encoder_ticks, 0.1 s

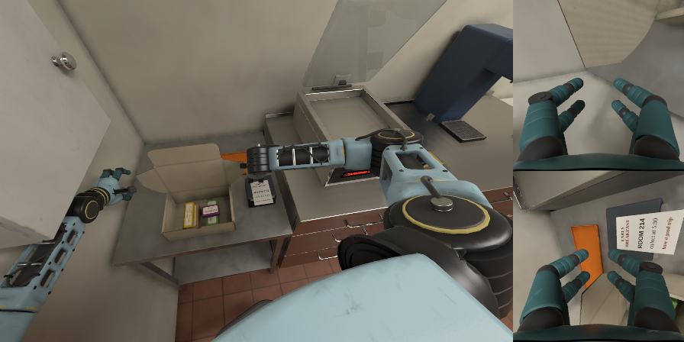R joints 55 57 -81 110 29 -74 -88, 524 -281 194, 52 -25 -82, -72 40 -57, 26, tips 19 -21 131, 19 21 131, -19 21 131, -19 -21 131. L joints 43 25 -48 66 39 -31 9, 707 145 203, 76 -31 -58, -54 21 -82, 40, tips 19 28 131, 19 -28 131, -19 -28 131, -19 28 131. Torso joints 859. Base. Head -31 50. Camera 121 -41 754, 54 -33 -77, -52 -85 0
2675,2698,1131,3304,2380,1204,1044,26,19,-21,131,19,21,131,-19,21,131,-19,-21,131,2534,2333,1498,2804,2487,1690,2152,40,19,28,131,19,-28,131,-19,-28,131,-19,28,131,859,0,0,2048,1690,2622

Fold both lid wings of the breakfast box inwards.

2679,2703,1119,3285,2347,1253,988,26,19,-21,131,19,21,131,-19,21,131,-19,-21,131,2544,2320,1496,2780,2491,1695,2145,40,19,28,131,19,-29,131,-19,-29,131,-19,29,131,859,0,0,2048,1691,2622
